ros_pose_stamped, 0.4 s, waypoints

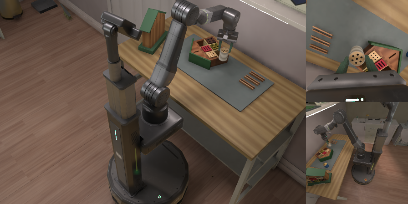R 592 -25 168, 0 0 -100, -51 86 0, 50. Base. Camera -717 -841 1387, 44 49 -75, 74 -67 0
pose: {position: {x: 0.5924, y: -0.0246, z: 0.1675}, orientation: {x: 0.265, y: -0.964, z: 0.001, w: 0.001}}
gripper: {position: 0.0497}
base: {forward: 0.0000, left: 0.0000, turn_left: 0.000}

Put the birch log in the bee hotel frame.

pose: {position: {x: 0.6268, y: 0.1386, z: 0.1668}, orientation: {x: 0.217, y: -0.976, z: 0.002, w: 0.001}}
gripper: {position: 0.0428}
base: {forward: -0.0001, left: -0.0001, turn_left: 0.000}
